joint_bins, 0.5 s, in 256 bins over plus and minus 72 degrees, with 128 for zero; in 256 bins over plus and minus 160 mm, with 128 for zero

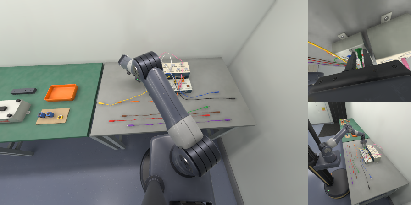R joints -34 73 44 -33 89 133, 576 204 68, -1 -66 -75, 100 -1 0, 23. Torso joints 531. Base. Camera 8 157 739, 49 1 -87, 3 -100 0

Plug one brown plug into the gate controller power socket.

127 110 142 128 123 119 52 128 128 128 128
